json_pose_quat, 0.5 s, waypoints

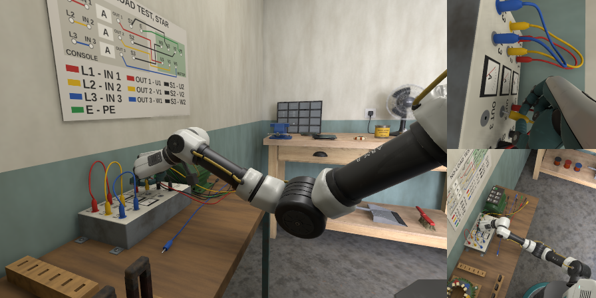R 692 -449 88, 51 -50 -70, 74 67 7, 0, tips 17 36 106, 18 55 109, 7 45 63, -11 44 55, -22 42 50. Base. Camera 291 123 306, 25 -95 -17, -97 -25 -2
{"arm": {"position": [0.692, -0.449, 0.088], "rotation": [0.368, 0.388, 0.835, -0.129], "gripper": 0.000, "thumb": [0.017, 0.036, 0.106], "index": [0.018, 0.055, 0.109], "middle": [0.007, 0.045, 0.063], "ring": [-0.011, 0.044, 0.055], "little": [-0.022, 0.042, 0.050]}, "base": [0.000, 0.000, 0.000]}

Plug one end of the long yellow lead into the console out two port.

{"arm": {"position": [0.686, -0.443, 0.091], "rotation": [0.509, 0.359, 0.758, -0.192], "thumb": [0.020, 0.057, 0.094], "index": [0.023, 0.035, 0.094]}}
